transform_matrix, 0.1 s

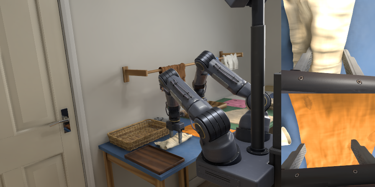R 500 -315 112, 0 0 -100, -3 -100 0, 92. L 506 -65 21, 0 0 -100, -100 -1 0, 57. Base. Camera -471 996 631, 75 -63 -20, -65 -76 -9
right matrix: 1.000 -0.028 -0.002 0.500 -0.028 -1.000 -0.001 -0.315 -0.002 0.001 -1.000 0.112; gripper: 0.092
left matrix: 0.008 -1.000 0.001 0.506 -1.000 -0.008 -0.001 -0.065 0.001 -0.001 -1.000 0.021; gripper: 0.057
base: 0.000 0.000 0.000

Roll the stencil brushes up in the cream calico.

right matrix: 1.000 -0.028 -0.002 0.500 -0.028 -1.000 -0.002 -0.315 -0.002 0.002 -1.000 0.112
left matrix: 0.008 -1.000 0.001 0.506 -1.000 -0.008 0.000 -0.065 0.000 -0.001 -1.000 0.019; gripper: 0.049
